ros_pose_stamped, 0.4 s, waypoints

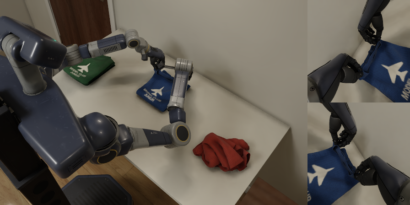R 668 -68 896, 2 1 -100, 84 54 3, 0, tips 17 44 124, 21 58 125, 5 56 125, -12 52 122, -28 54 109. L 656 76 896, 2 -1 -100, -87 49 -2, 0, tips 16 -44 124, 20 -58 125, 4 -53 125, -13 -51 122, -27 -53 109. Base. Camera -136 -640 1897, 47 44 -77, 68 -73 0
right_pose: {position: {x: 0.6677, y: -0.0680, z: 0.8963}, orientation: {x: 0.479, y: 0.878, z: 0.011, w: 0.007}}
right_gripper: {position: 0.0000}
right_thumb: {thumb_x: 0.0166, thumb_y: 0.0439, thumb_z: 0.1240}
right_index: {index_x: 0.0215, index_y: 0.0584, index_z: 0.1250}
right_middle: {middle_x: 0.0045, middle_y: 0.0563, middle_z: 0.1253}
right_ring: {ring_x: -0.0122, ring_y: 0.0520, ring_z: 0.1217}
right_little: {little_x: -0.0279, little_y: 0.0542, little_z: 0.1092}
left_pose: {position: {x: 0.6564, y: 0.0761, z: 0.8956}, orientation: {x: -0.506, y: 0.863, z: -0.010, w: 0.006}}
left_gripper: {position: 0.0000}
left_thumb: {thumb_x: 0.0162, thumb_y: -0.0441, thumb_z: 0.1239}
left_index: {index_x: 0.0204, index_y: -0.0577, index_z: 0.1246}
left_middle: {middle_x: 0.0044, middle_y: -0.0535, middle_z: 0.1252}
left_ring: {ring_x: -0.0129, ring_y: -0.0511, ring_z: 0.1220}
left_little: {little_x: -0.0273, little_y: -0.0530, little_z: 0.1094}
base: {forward: 0.0000, left: 0.0000, turn_left: 0.000}

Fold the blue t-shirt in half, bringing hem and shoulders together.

right_pose: {position: {x: 0.6808, y: -0.0694, z: 0.8683}, orientation: {x: 0.482, y: 0.876, z: 0.023, w: 0.015}}
right_thumb: {thumb_x: 0.0193, thumb_y: 0.0767, thumb_z: 0.1056}
right_index: {index_x: 0.0201, index_y: 0.0412, index_z: 0.1180}
right_middle: {middle_x: 0.0041, middle_y: 0.0470, middle_z: 0.1209}
right_ring: {ring_x: -0.0121, ring_y: 0.0521, ring_z: 0.1217}
left_pose: {position: {x: 0.6700, y: 0.0755, z: 0.8679}, orientation: {x: -0.505, y: 0.863, z: -0.022, w: 0.014}}
left_thumb: {thumb_x: 0.0199, thumb_y: -0.0759, thumb_z: 0.1060}
left_index: {index_x: 0.0198, index_y: -0.0411, index_z: 0.1180}
left_middle: {middle_x: 0.0049, middle_y: -0.0433, middle_z: 0.1204}
left_ring: {ring_x: -0.0129, ring_y: -0.0512, ring_z: 0.1221}
left_little: {little_x: -0.0273, little_y: -0.0531, little_z: 0.1094}
